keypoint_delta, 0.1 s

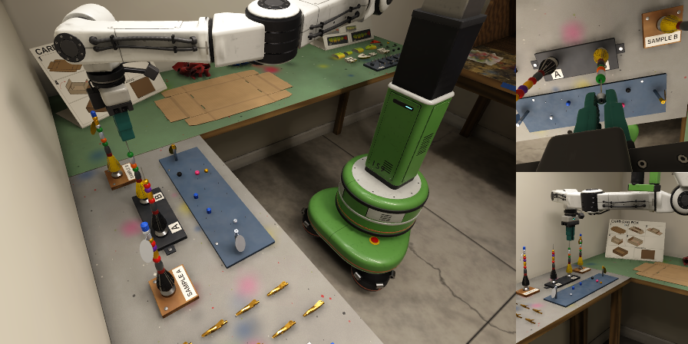R -303 390 592, 0 100 0, -54 0 84, 11. Base. Camera 1447, 0 65 76, 100 0 0

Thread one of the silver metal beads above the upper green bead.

R500521500494500508505500490 B500500500
